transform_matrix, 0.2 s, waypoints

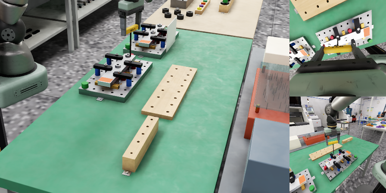R 391 -304 1035, 0 1 -100, -100 -8 0, 86. Base. Camera -694 -1235 1547, 68 53 -50, 63 -78 3
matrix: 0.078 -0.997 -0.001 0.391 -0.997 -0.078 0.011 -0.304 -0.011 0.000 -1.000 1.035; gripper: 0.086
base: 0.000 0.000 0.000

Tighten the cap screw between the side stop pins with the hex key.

matrix: 0.349 -0.937 -0.004 0.391 -0.937 -0.349 0.010 -0.304 -0.011 0.000 -1.000 1.042; gripper: 0.076
